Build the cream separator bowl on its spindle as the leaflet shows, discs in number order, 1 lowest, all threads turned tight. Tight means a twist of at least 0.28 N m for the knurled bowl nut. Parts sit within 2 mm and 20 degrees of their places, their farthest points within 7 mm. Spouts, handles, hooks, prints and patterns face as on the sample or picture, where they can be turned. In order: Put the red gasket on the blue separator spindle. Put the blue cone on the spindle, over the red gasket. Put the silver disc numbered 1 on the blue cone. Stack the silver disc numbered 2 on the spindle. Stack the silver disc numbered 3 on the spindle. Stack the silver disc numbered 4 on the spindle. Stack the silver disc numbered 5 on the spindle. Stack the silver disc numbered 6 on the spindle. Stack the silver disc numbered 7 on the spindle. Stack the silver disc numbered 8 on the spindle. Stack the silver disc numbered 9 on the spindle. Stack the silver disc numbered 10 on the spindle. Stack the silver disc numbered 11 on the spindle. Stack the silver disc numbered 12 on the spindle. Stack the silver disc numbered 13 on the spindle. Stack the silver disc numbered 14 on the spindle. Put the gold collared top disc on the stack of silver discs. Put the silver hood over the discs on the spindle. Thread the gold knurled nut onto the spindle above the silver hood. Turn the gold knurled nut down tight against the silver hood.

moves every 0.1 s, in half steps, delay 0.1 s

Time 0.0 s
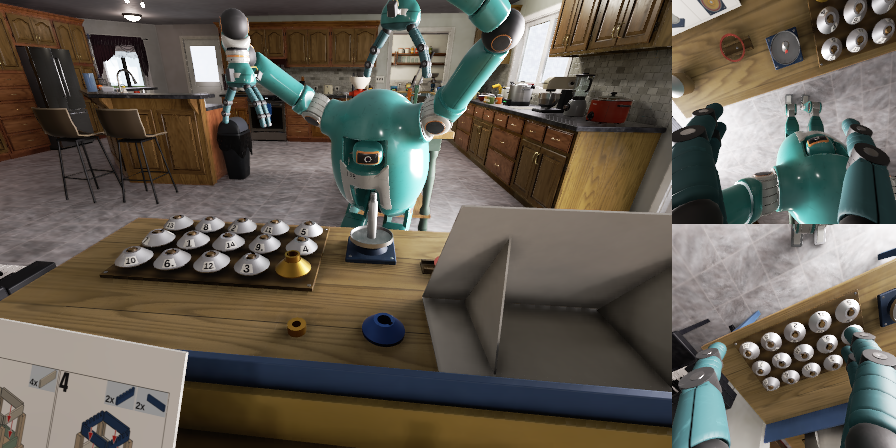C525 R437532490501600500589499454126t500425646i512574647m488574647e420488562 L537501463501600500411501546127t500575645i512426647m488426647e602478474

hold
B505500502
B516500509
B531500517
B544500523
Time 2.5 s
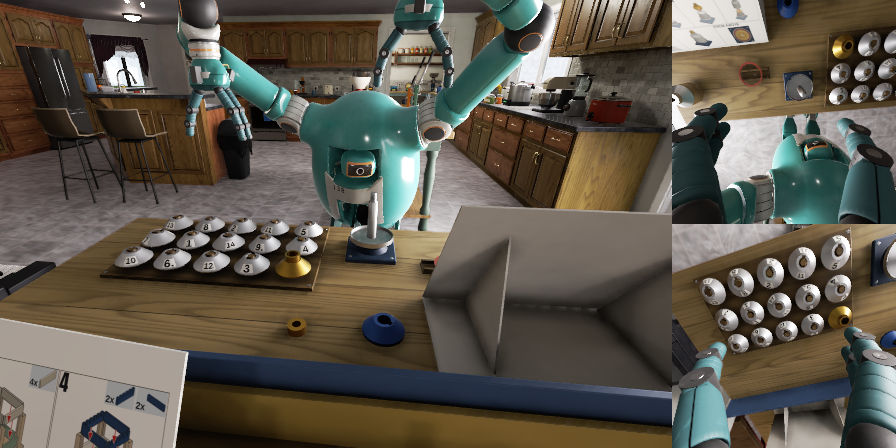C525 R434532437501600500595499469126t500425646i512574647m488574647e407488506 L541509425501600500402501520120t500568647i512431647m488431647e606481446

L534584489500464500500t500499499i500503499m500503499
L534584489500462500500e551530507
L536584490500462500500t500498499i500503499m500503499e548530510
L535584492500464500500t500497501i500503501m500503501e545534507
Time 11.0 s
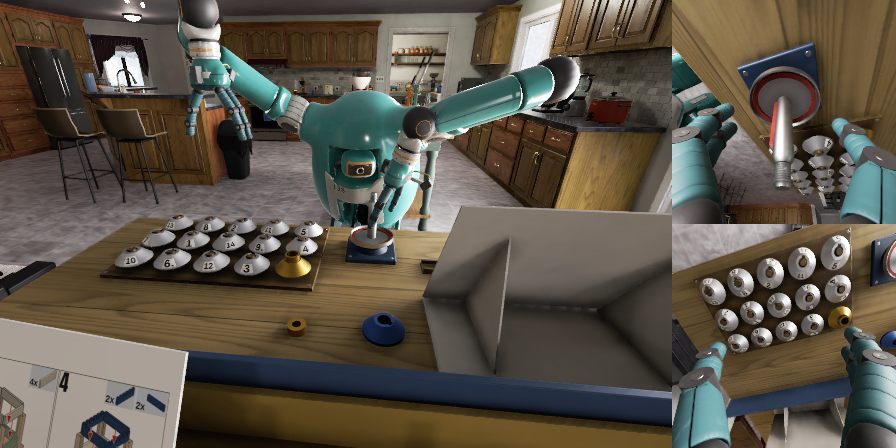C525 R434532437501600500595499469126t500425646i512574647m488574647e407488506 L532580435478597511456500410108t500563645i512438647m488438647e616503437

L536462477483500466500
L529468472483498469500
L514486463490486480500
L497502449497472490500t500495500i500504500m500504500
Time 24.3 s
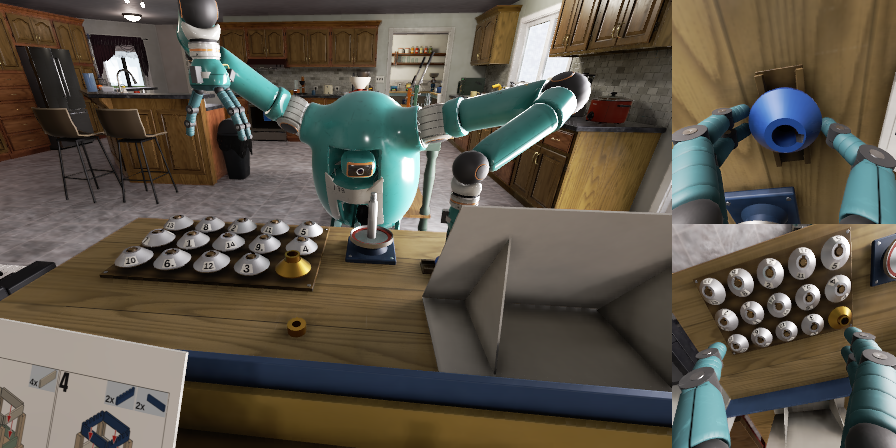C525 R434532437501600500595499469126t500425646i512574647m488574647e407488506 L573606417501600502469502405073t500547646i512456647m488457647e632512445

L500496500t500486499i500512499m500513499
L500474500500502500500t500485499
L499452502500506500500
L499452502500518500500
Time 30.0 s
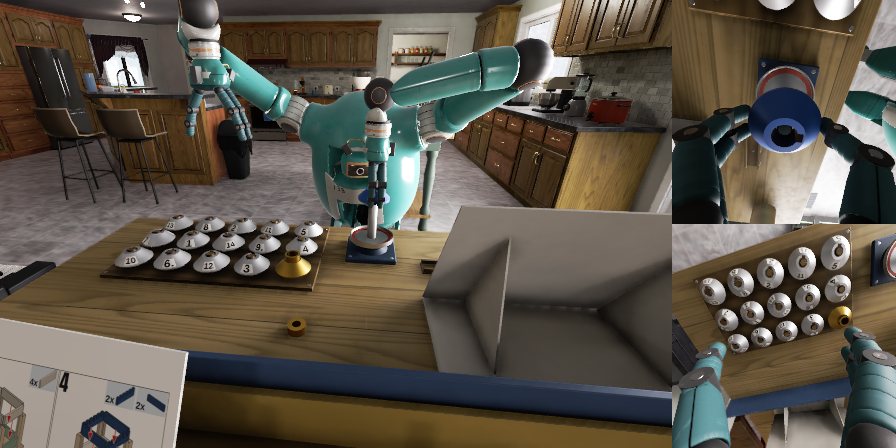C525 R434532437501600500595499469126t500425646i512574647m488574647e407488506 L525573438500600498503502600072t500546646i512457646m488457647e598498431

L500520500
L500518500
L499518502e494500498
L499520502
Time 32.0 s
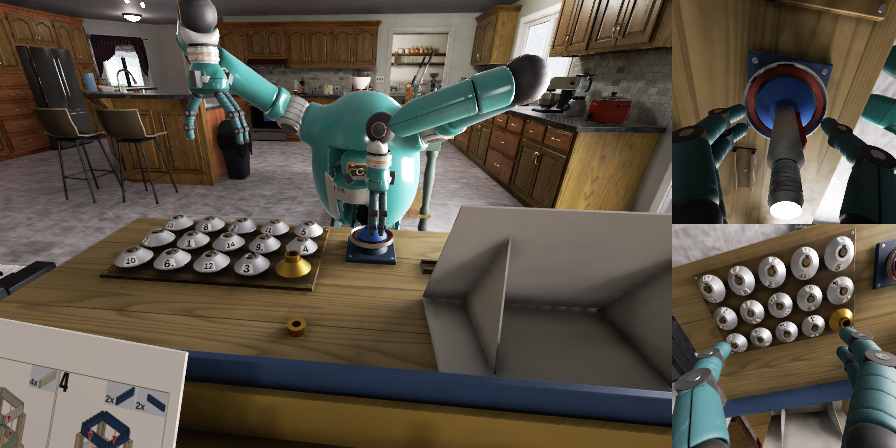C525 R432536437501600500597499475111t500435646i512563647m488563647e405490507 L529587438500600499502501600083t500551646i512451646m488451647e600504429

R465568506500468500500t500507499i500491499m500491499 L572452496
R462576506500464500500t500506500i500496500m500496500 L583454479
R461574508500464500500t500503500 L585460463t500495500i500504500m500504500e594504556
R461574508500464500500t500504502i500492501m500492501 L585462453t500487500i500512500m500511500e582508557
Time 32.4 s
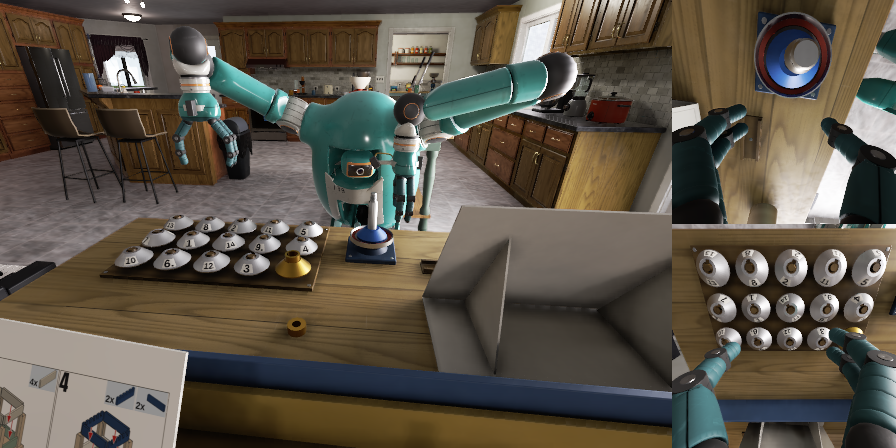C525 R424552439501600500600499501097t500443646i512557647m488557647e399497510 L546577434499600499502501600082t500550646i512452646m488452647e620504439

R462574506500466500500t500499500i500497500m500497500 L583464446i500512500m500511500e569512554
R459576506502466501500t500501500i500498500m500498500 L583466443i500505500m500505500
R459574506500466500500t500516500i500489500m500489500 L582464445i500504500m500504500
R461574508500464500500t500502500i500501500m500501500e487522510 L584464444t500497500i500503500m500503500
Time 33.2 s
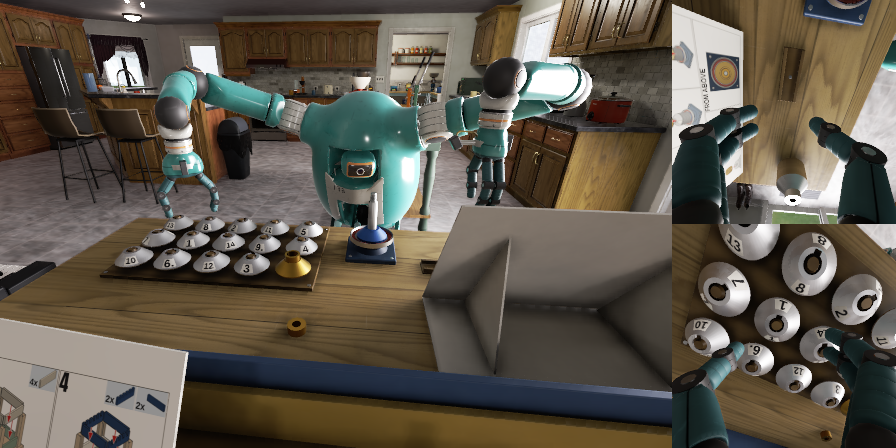C525 R407585442501600501586499552091t500445645i512553647m488553647e392510513 L582561410499600500502500600057t500537646i512463647m488463647e641510458

R486556502499472502500 L543482471
R497532500499484502500 L522490484
L507498495501500498500
R500500500 L500500500
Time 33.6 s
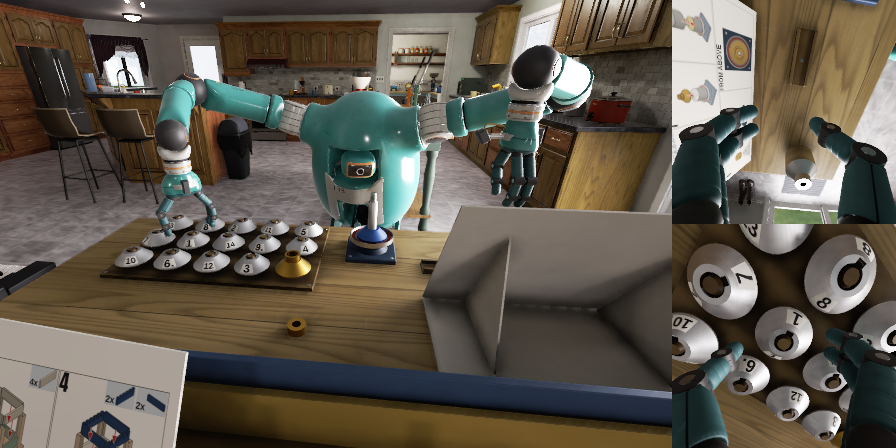C525 R405593442500600500578500562091t500445645i512553647m488553647e391513512 L588559405499600500502500600057t500537646i512463647m488463647e641511458

hold
R500502500
R501520498501500498500
R502540497501500496500
R502546497501500496500
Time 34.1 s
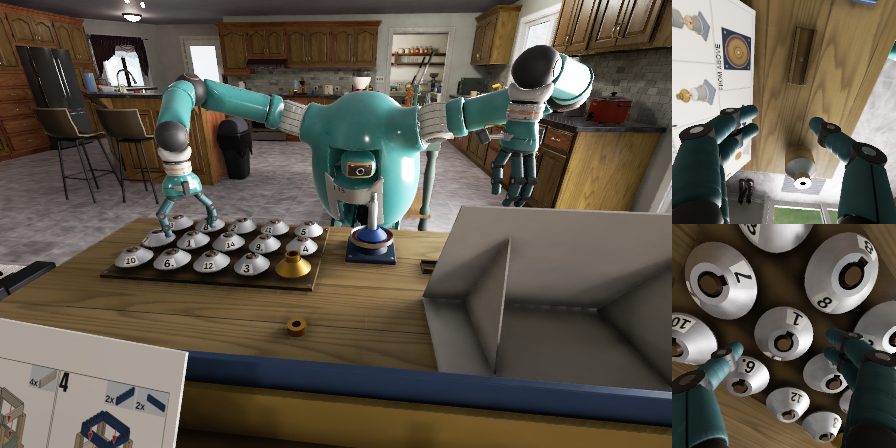C525 R405596442501600501578499562091t500445645i512553647m488553647e391515511 L588559406500600500502500600057t500537646i512463647m488463647e641511458

R501538498
R500522500
hold
hold
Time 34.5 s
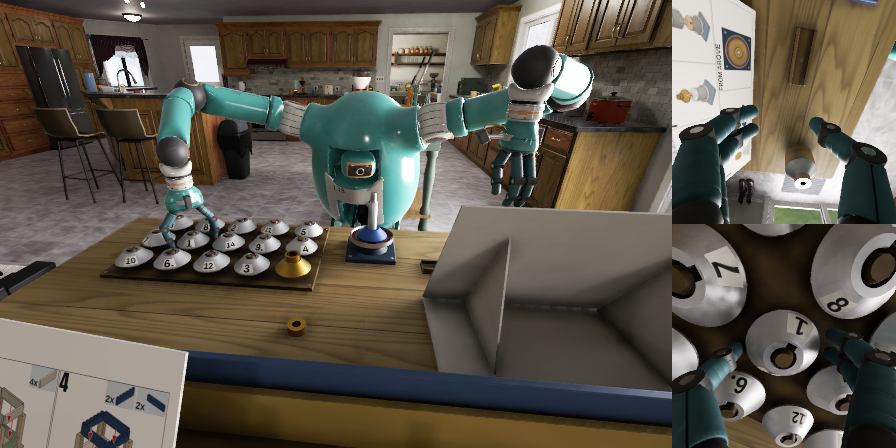C525 R406603441502600501578497562091t500445645i512553647m488553647e391517509 L588559406500600500502500600057t500537646i512463647m488463647e641511458

hold
R500500497
R500502497t500506500i500497500m500497500
Rt500507500i500496500m500496500
hold
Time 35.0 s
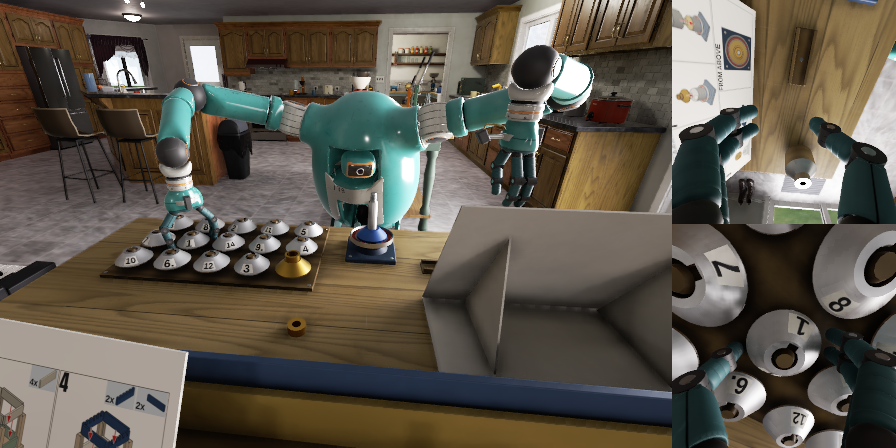C525 R406603441502600501578498562087t500448645i512552647m488552647e391517509 L588559406500600500502500600057t500537646i512463647m488463647e641511458

Rt500502500i500496500m500496500
Ri500496500m500496500
Rt500501500i500496500m500496500
Rt500502500i500496500m500496500
Rt500498500i500496500m500501500
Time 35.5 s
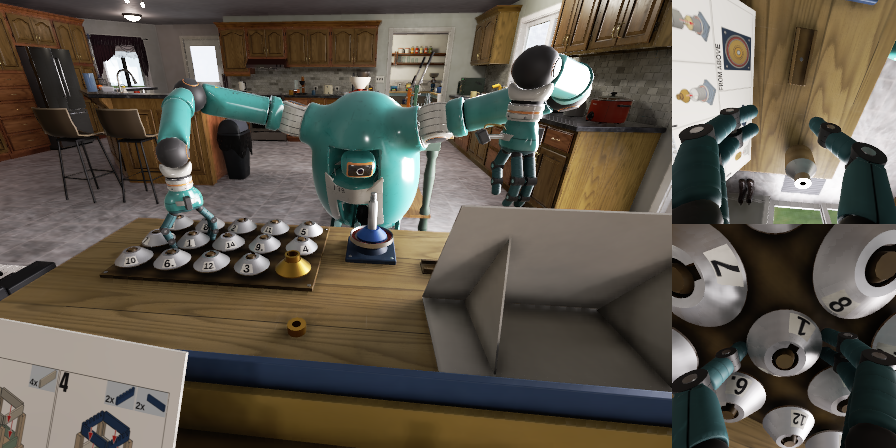C525 R406603441502600501578498562080t500450645i512546647m488547647e391517509 L588559406500600500502500600057t500537646i512463647m488463647e641511458

Rt500502500i500499500m500499500
Rt500506500i500497500m500496500
R500496500t500511500i500495500m500493500
R500474500t500509500i500494500e502484507
R506450499t500509500i500492500m500492500e503478510
R521434499500502500500t500509500e504474511
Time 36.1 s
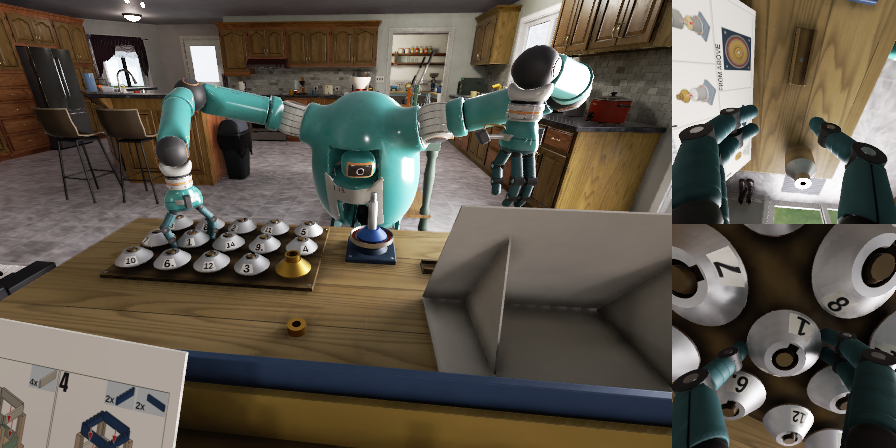C525 R406599441502600501578498562077t500452645i512546647m488547647e391514510 L588559406500600500502500600057t500537646i512463647m488463647e641510458

R538434500500504500500e508472503
R568446497500506500500
R594460497500506500500
R604472497
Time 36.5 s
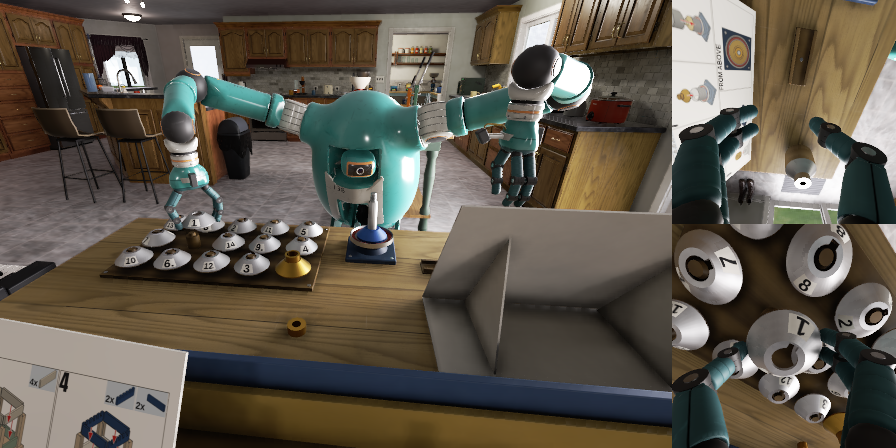C525 R417587441502600500580498560077t500452646i512546647m488546647e394509509 L588559406500600500502500600057t500537646i512463647m488463647e641510458

R605470496500504500500
R602470496500506500500e529476459
R602468496500506500500e535470459
R604470497501506498500e540470455
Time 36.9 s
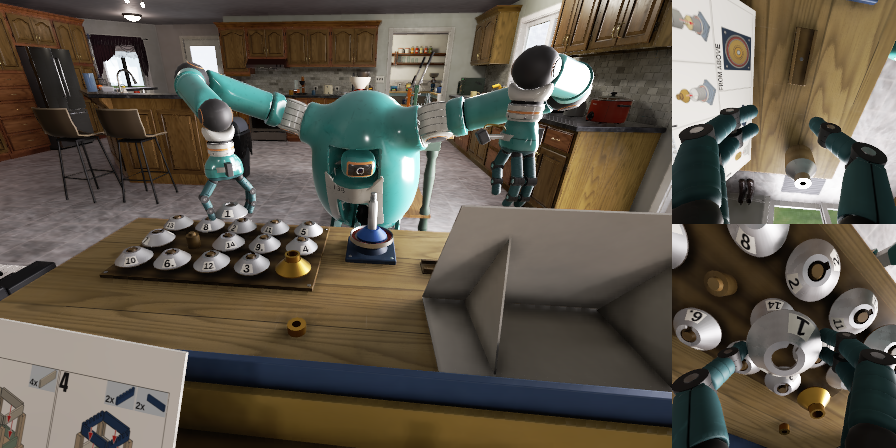C525 R440580440502600500582499557077t500452646i512546647m488546647e400504500 L588559406500600500503500600057t500537646i512463647m488463647e641510458

R604470497500504497500 L500500500
R604468497498504499500
R601470498500506500500
R602470496
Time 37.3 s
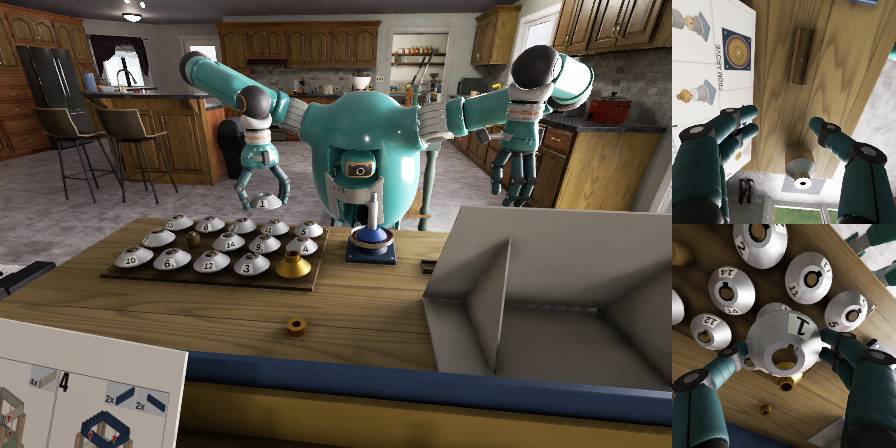C525 R463573440502600500584498554077t500452646i512546647m488546647e411498489 L588559406500600500502500600057t500537646i512463647m488463647e641510458

R605470496500504500500e565470457
R604470497498506499500e573470458
R602470496498506499500e572474463
R602472496501504498500e576478465
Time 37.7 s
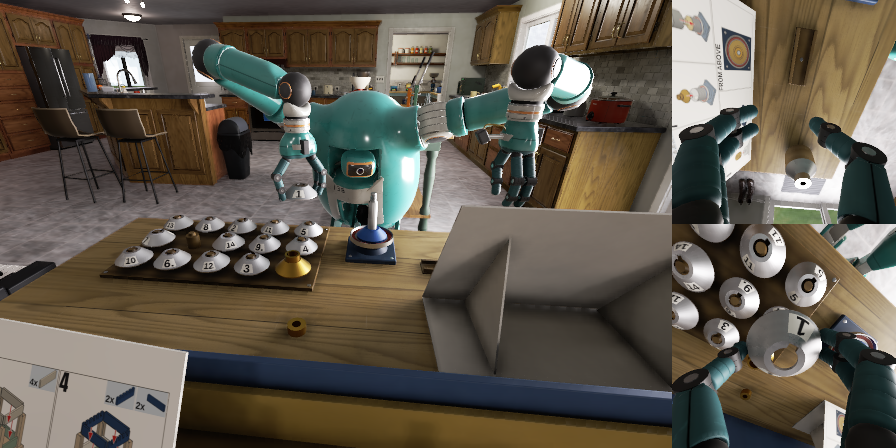C525 R486567439502600500586498550077t500452646i512546647m488546647e426492480 L588559406500600500502500600057t500537646i512463647m488463647e641510458

R605472496501504498500
R606478497498506499500
R605484499
R602492496498504499500
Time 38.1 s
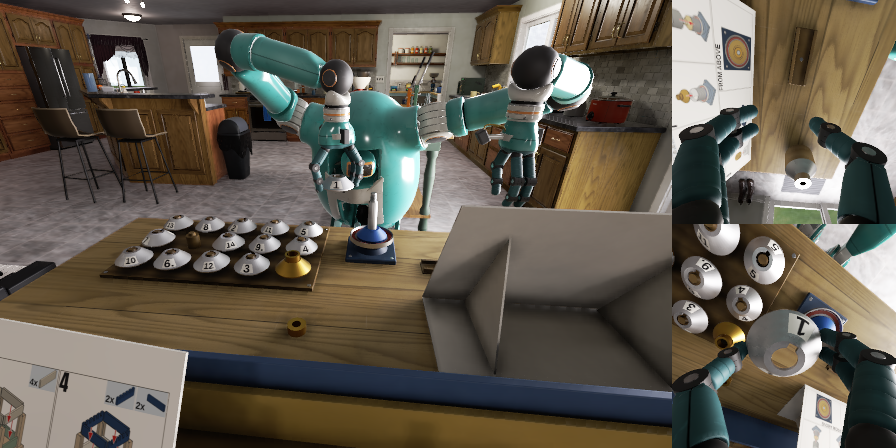C525 R509561439502600500588498547077t500452646i512546647m488546647e445488473 L588559406500600500502500600057t500537646i512463647m488463647e641510458

R592502496500504500500
R562520498
R528538499498502499500
R506548499
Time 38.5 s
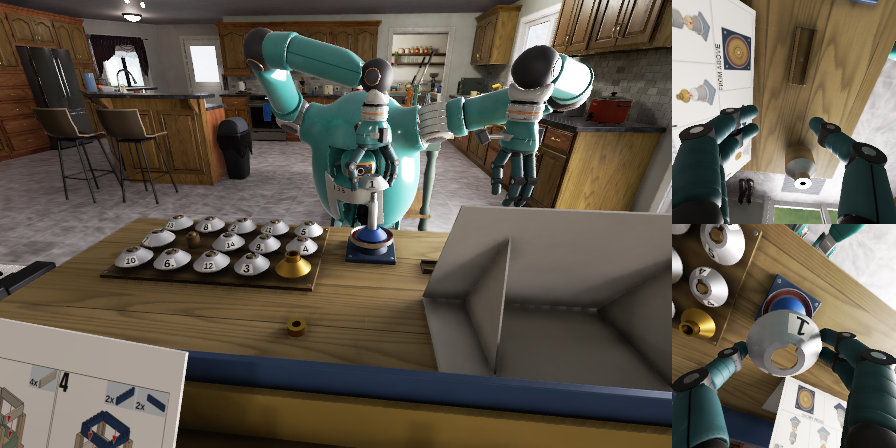C525 R526564438502600501589498545077t500452646i512546647m488546647e458491469 L588559406500600500502500600057t500537646i512463647m488463647e641510458

R500546500
R500528500
hold
hold
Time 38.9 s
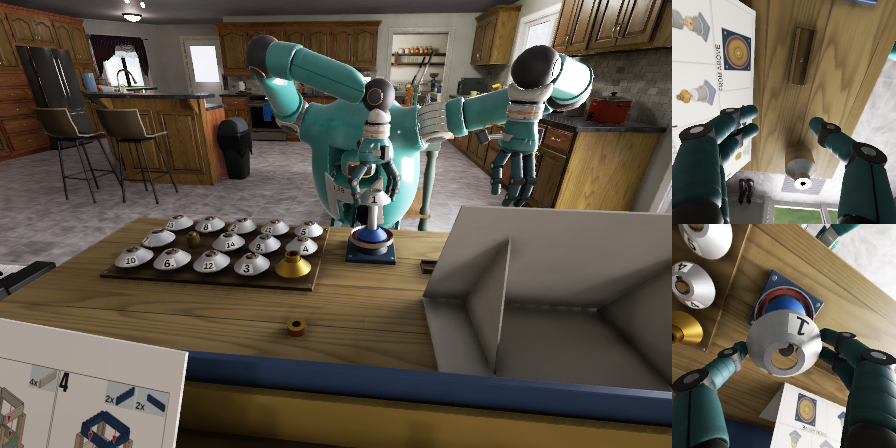C525 R526572438503600500589498545077t500452646i512546647m488546647e458493467 L588559406500600500502500600057t500537646i512463647m488463647e641510458

hold
R498514506500500503500
R499528512502500504500
R499534507502500504500
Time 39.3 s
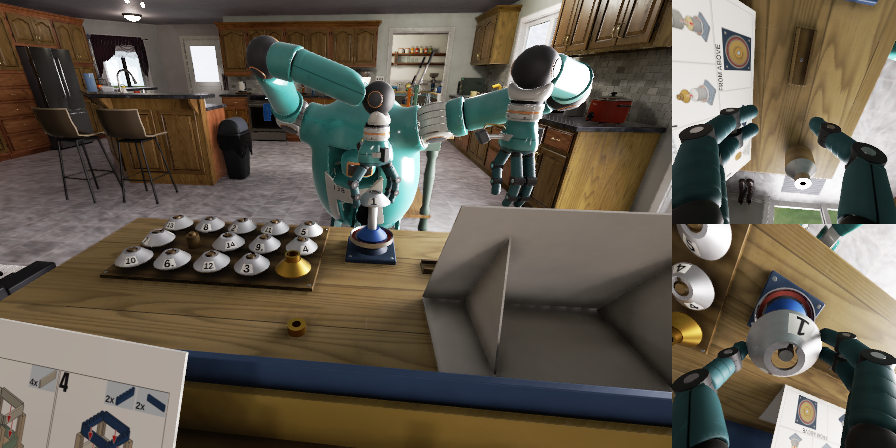C525 R526575440501600501589499545077t500452646i512546647m488546647e459494467 L588559406500600500502500600057t500537646i512463647m488463647e641510458

R500534503
R500534500
R500532500
R500536500
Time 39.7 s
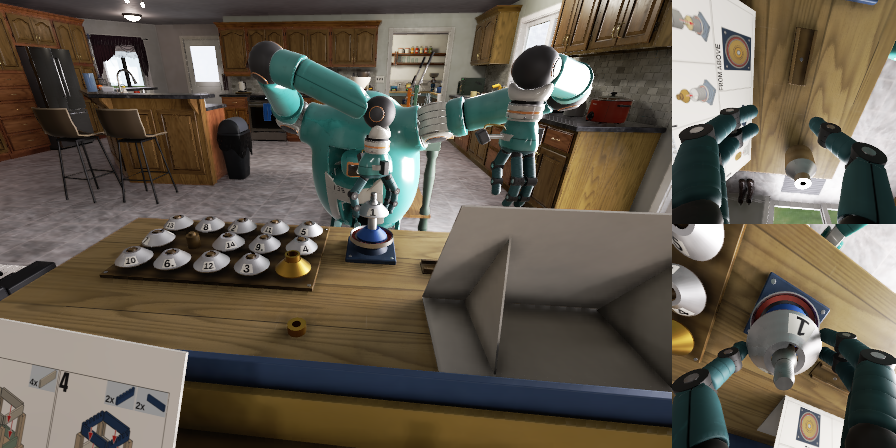C525 R526582440500600501590500545077t500452646i512546647m488546647e460497465 L588559406500600500502500600057t500537646i512463647m488463647e641510458

R500538500t500507500i500495500m500495500
R499536502t500502500i500498500m500498500
R500528500t500499500i500501500m500501500
R500516500t500498500i500502500m500502500
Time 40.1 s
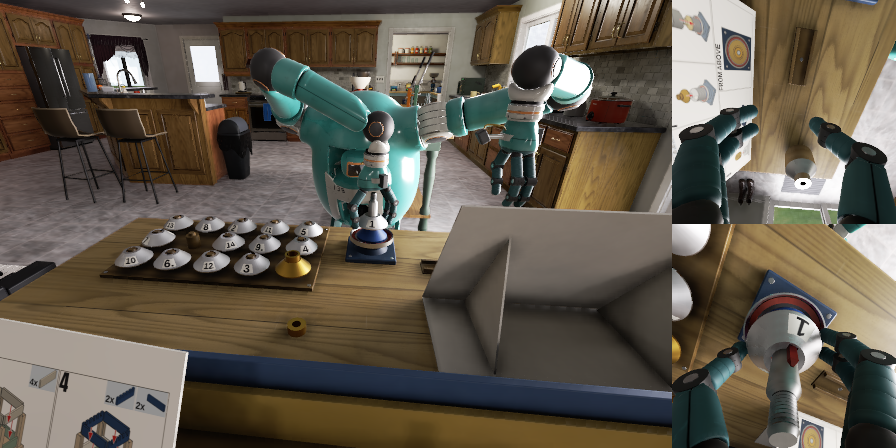C525 R526589440500600501589500545079t500451646i512546647m488547647e461501463 L588559406500600500502500600057t500537646i512463647m488463647e641510458

R500506500t500497500i500504500m500504500
Rt500497500i500504500m500504500
hold
hold
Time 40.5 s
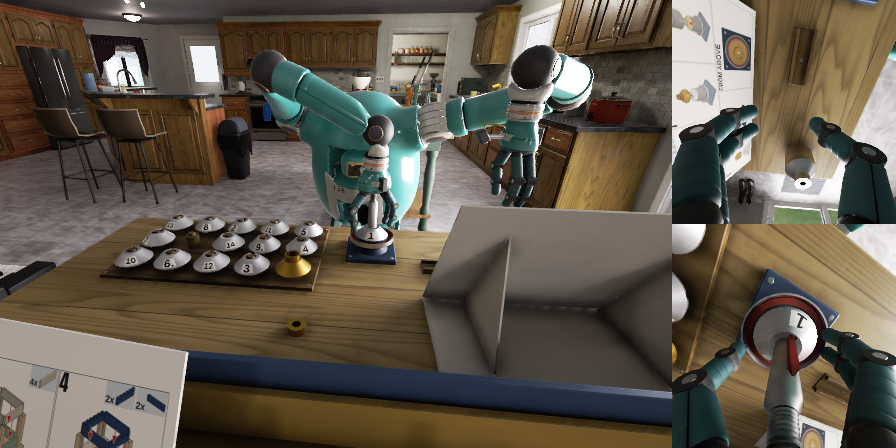C525 R526590440500600501590499545086t500448646i512550647m488551647e461501463 L588559406500600500502500600057t500537646i512463647m488463647e641510458

R491480518t500497500i500504500m500503500
R480460538
R470450555t500498500
R458454563
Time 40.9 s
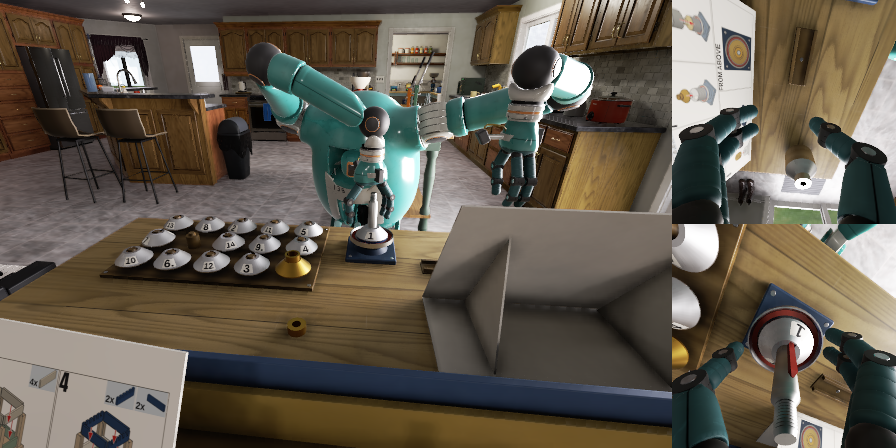C525 R522583447500600501589500545091t500445646i512554647m488553647e456495467 L588559406500600500503500600057t500537646i512463647m488463647e641510458

R432474551501498498500e432460538
R406494533501494498500e413482536
R393506520503494500500
R391512516502494501500
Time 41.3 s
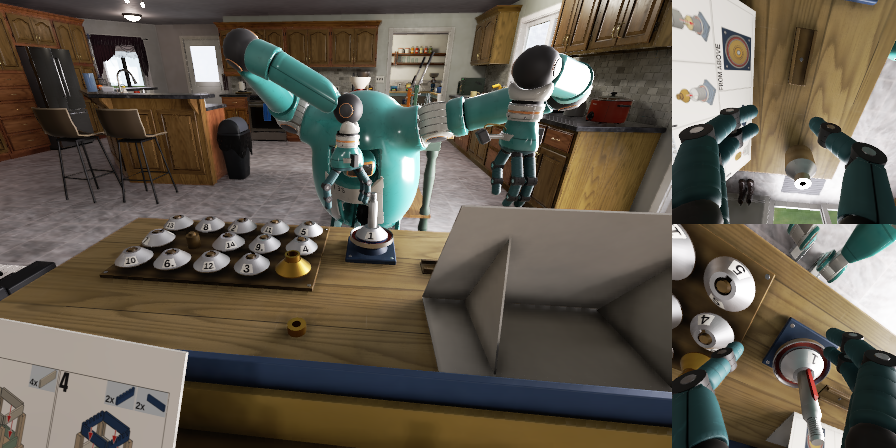C525 R503580456501600501588499547091t500445646i512554647m488553647e438490475 L588559406500600500502500600057t500537646i512463647m488463647e641510458

R392512514500492500500
R389512515500492500500
R390512513502494501500
R392512514502494501500
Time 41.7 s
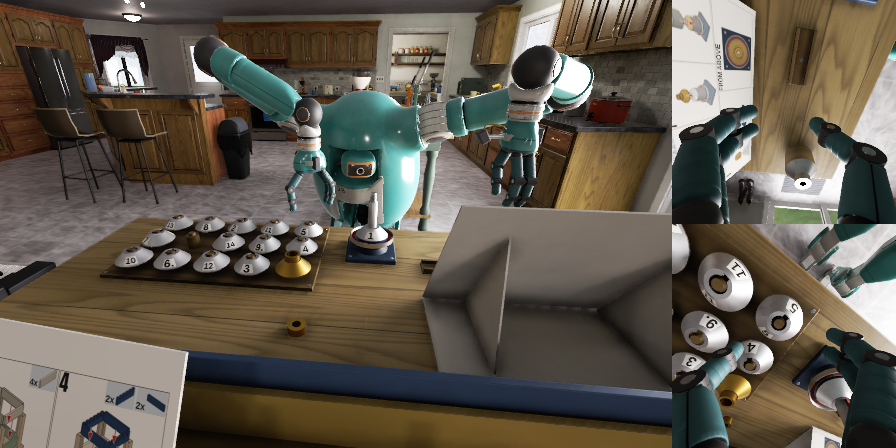C525 R479583458501600500585499552091t500445646i512554647m488553647e416494487 L588559406500600500502500600057t500537646i512463647m488463647e641510458

R392512514502492501500e421522575
R392512514501492498500e430520583
R392512514501494498500e436526585
R390514513500494500500
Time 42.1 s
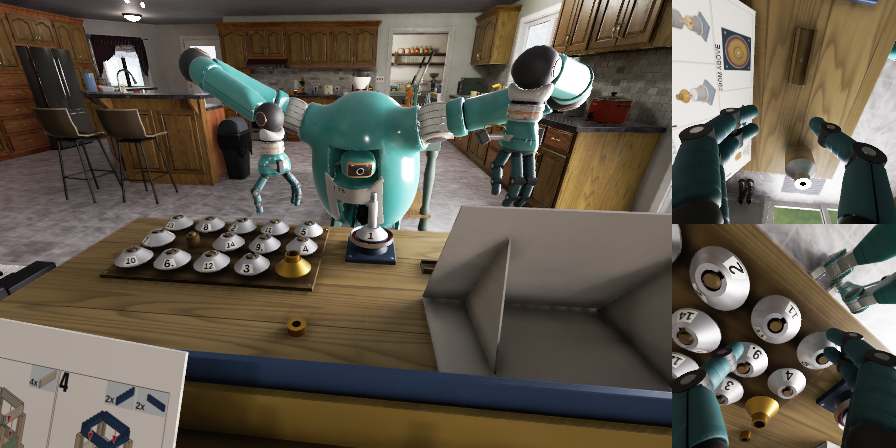C525 R455586462503600501582497557091t500445646i512554647m488553647e400499505 L588559406500600500502500600057t500537646i512463647m488463647e641510458

R393520513500492500500
R402530512502492501500
R431550507500492503500
R461566505499494502500
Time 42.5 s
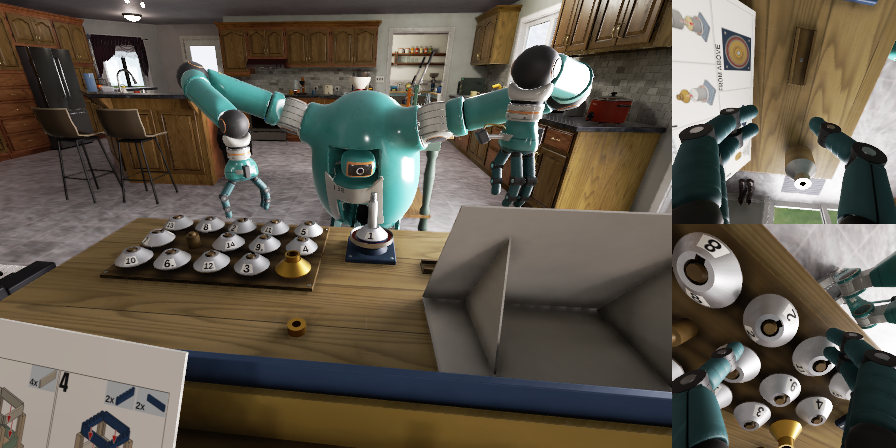C525 R435593464502600501579497561091t500445646i512554647m488553647e391507519 L588559406500600500502500600057t500537646i512463647m488463647e641510458

R486560502500496500500
R497546500e502508481
R500526500
hold
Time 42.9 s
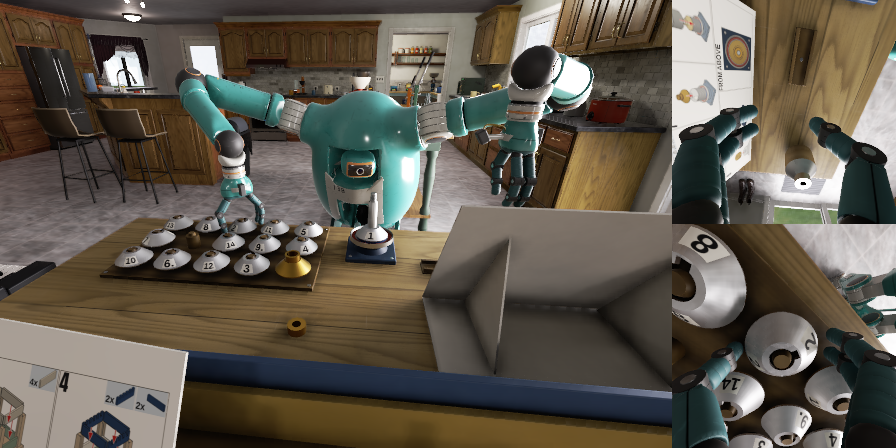C525 R433603464502600501578497563091t500445646i512554647m488553647e391510516 L588559406500600500503500600057t500537646i512463647m488463647e641511458

hold
hold
R502500497
R502500494t500506500i500497500m500497500
Rt500507500i500496500m500496500
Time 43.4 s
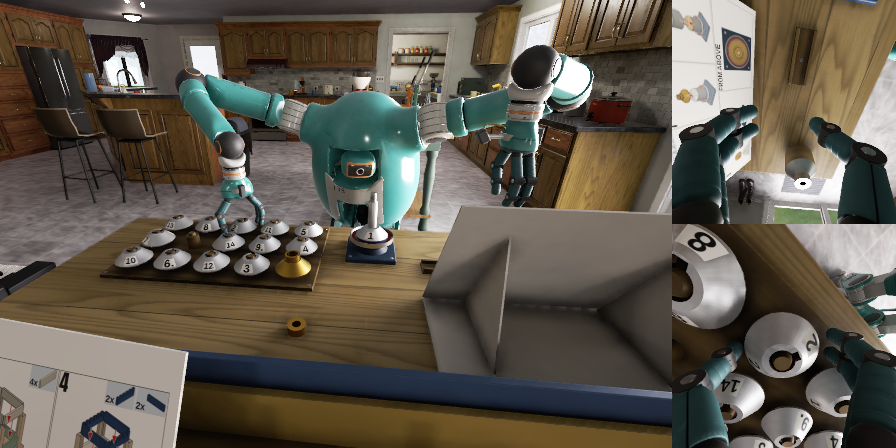C525 R433603464502600501578497563091t500445646i512554647m488553647e391510515 L588559406500600500502500600057t500537646i512463647m488463647e641511458

hold
Rt500502500i500496500m500496500
Ri500496500m500496500
Rt500501500i500496500m500496500
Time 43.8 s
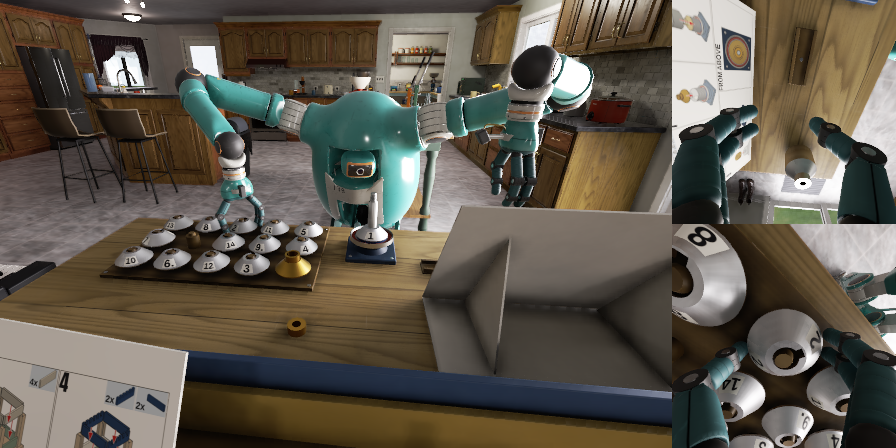C525 R433603463502600501578497563080t500451646i512548647m488548647e391510515 L588559406500600500502500600057t500537646i512463647m488463647e641511458

Rt500502500i500496500m500496500
Rt500498500i500496500m500501500
Rt500499500i500501500m500501500
Rt500504500i500499500m500498500
Rt500508500i500496500m500495500
Rt500510500i500493500m500492500
R500496500i500492500
R500474500t500509500m500492500
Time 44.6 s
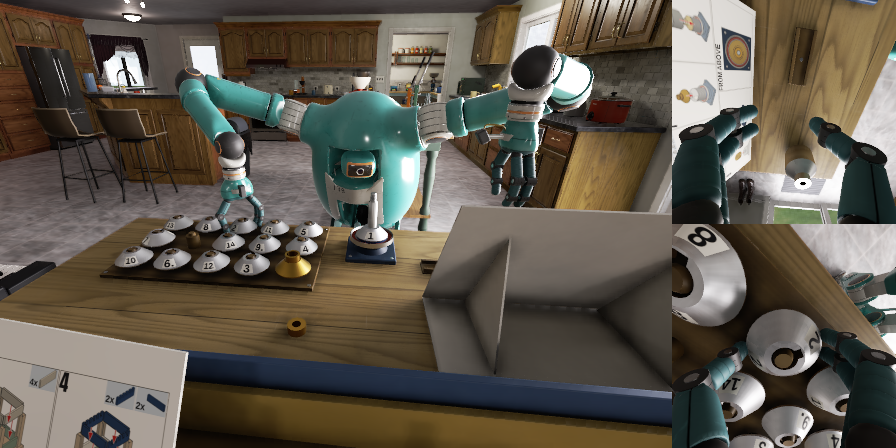C525 R433603463502600501578497563077t500452646i512546647m488547647e391510516 L588559406500600500502500600057t500537646i512463647m488463647e641511458

R504450498
R519434495500494500500
R537430491500488500500
R565440482500488500500e524466463
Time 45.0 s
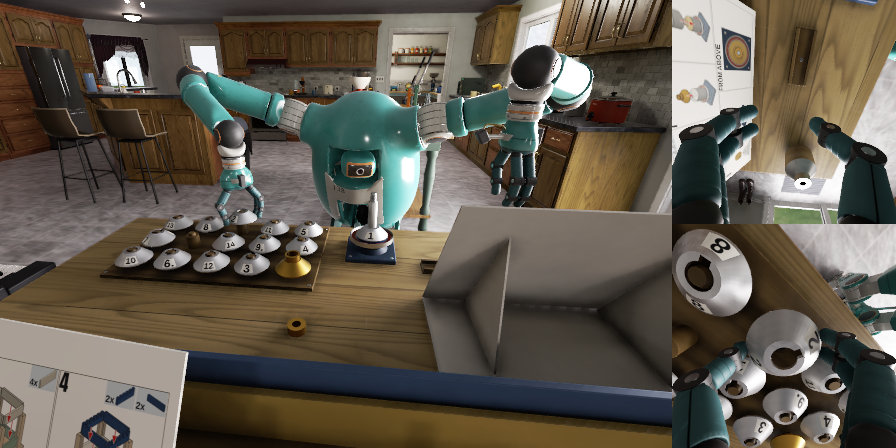C525 R436592463502600501576498565077t500452646i512546647m488546647e392506517 L588559406500600500502500600057t500537646i512463647m488463647e641511458

R587454477500490500500e539458437
R598460473500488500500
R598462473500488500500
R597460474500488500500
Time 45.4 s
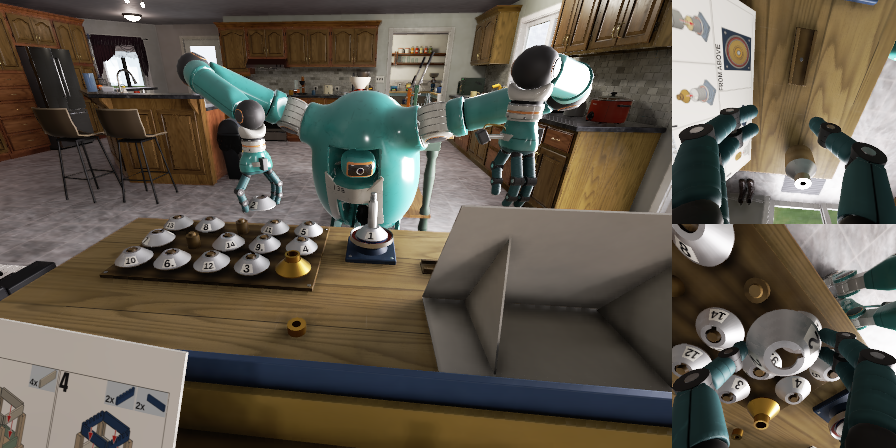C525 R455581458502600501570498572077t500452646i512546647m488546647e402497502 L588559406500600500502500600057t500537646i512463647m488463647e641510458

R598462475501488498500
R599462474500488497500e568470439
R598460473498488499500e573468446
R597460474500488500500e576474448
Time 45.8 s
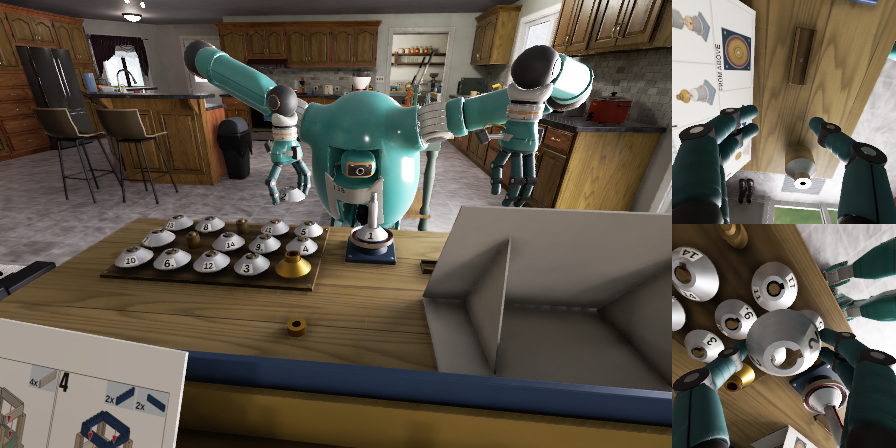C525 R476573452502600501563498578077t500452646i512546647m488546647e417491488 L588559406500600500503500600057t500537646i512463647m488463647e641510458

R597462474500488500500e578480452
R599464474498488499500e580484456
R599464474498488499500e582488460
R599472474500488500500e586492461
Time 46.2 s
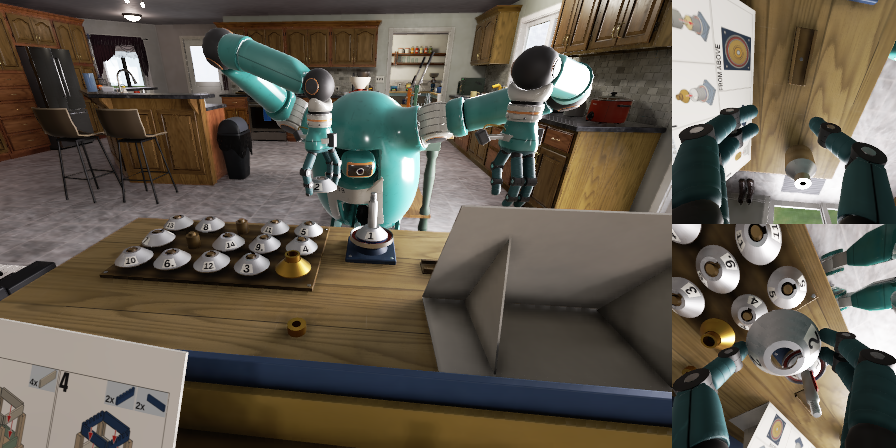C525 R498565447502600502555497583077t500452646i512546647m488546647e435487478 L588559406500600500502500600057t500537646i512463647m488463647e641511458

R602480473500486500500
R599490474498488499500
R590502476498490499500
R561520484498492499500
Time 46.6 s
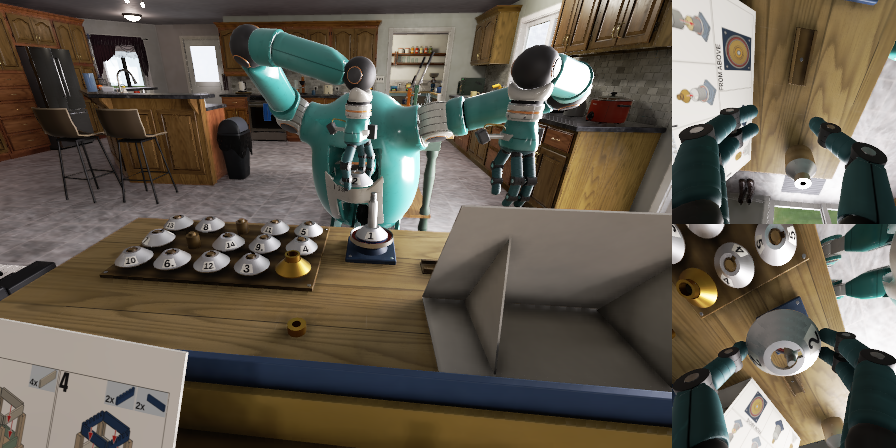C525 R520561441502600502547497588077t500452646i512546647m488546647e455488470 L588559406500600500502500600057t500537646i512463647m488463647e641510458

R529538492
R508548496
R500546500
R499528502
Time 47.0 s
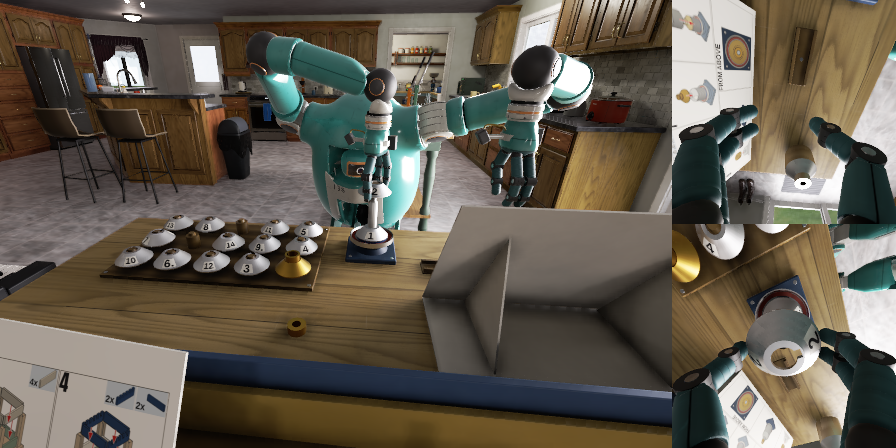C525 R526569440502600502545497589077t500452646i512546647m488546647e459493467 L588559406500600500503500600057t500537646i512463647m488463647e641510458

hold
hold
hold
R498516499500498503500
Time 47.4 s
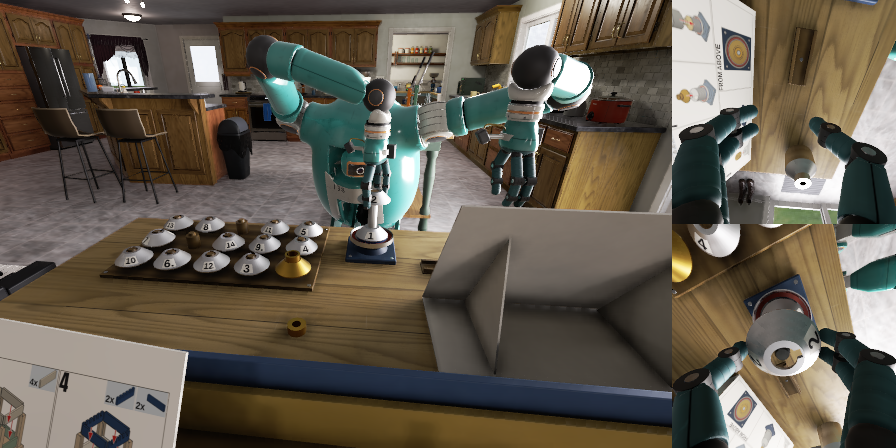C525 R526572440502600502545497589077t500452646i512546647m488546647e459493467 L588559406500600500502500600057t500537646i512463647m488463647e641510458

R498534496501496506500
R500536497
R500530500
R499528502
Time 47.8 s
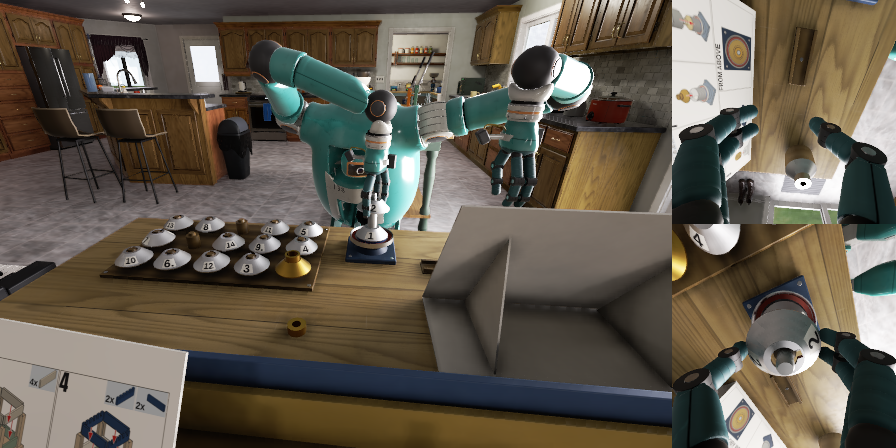C525 R526579439500600502544498590077t500452646i512546647m488546647e460496465 L588559406500600500502500600057t500537646i512463647m488463647e641510458

R499530502
R500534500
R500538500t500507500i500495500m500495500
R500534500t500502500i500498500m500498500
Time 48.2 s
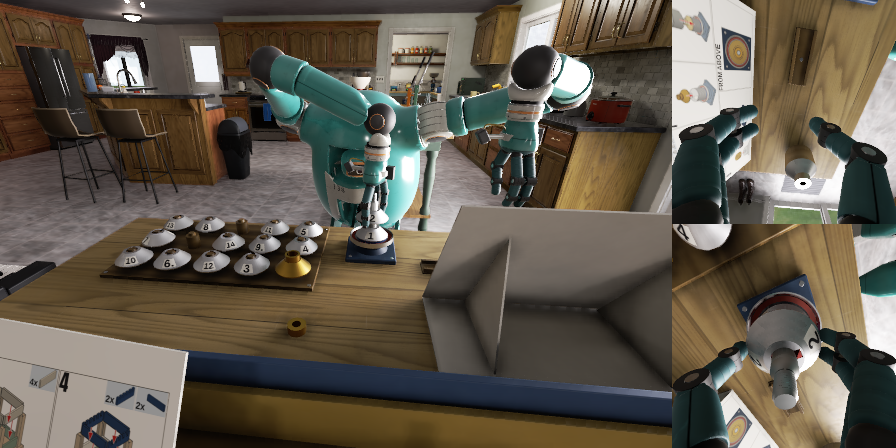C525 R526586440500600502544498590077t500452646i512546647m488546647e461500463 L588559406500600500502500600057t500537646i512463647m488463647e641510458

R500528500t500499500i500501500m500501500
R500514500t500498500i500502500m500502500
R500504500t500497500i500504500m500504500
Rt500497500
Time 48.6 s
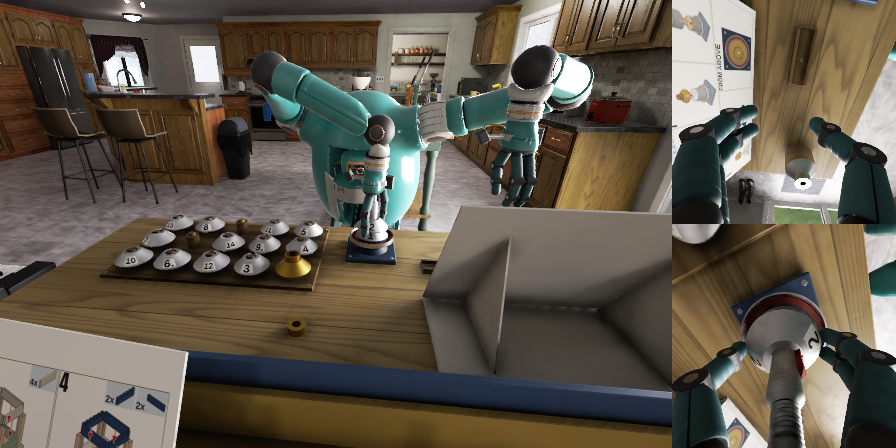C525 R526590440500600502544498590081t500450646i512548647m488548647e462502462 L588559406500600500502500600057t500537646i512463647m488463647e641510458

Ri500503500
Ri500502500
R496496502t500497500i500504500m500503500
R483480509e484480510
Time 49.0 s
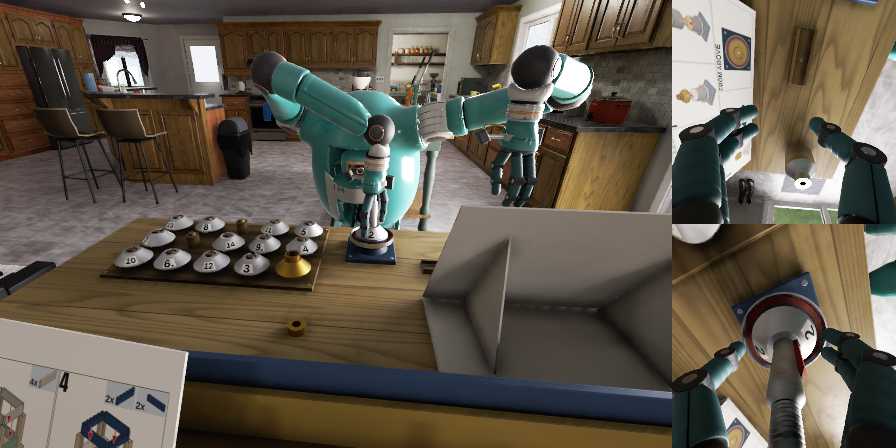C525 R526590440500600502544498590087t500447646i512551647m488551647e461502462 L588559406500600500502500600057t500537646i512463647m488463647e641510458

R465462518e464466520
R445452525e442460528
R427454524500502500500e428464533
R413474501500508500500e422484528
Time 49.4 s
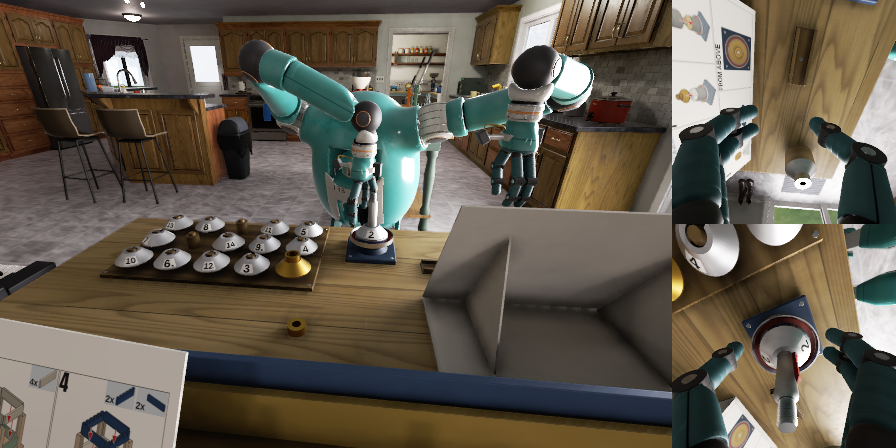C525 R514580444500600501544499590091t500445646i512553647m488553647e450494468 L588559406500600500502500600057t500537646i512463647m488463647e641511458

R405496472501512498500e424502522
R402510453503516500500
R402512446502518501500
R405514446500518500500
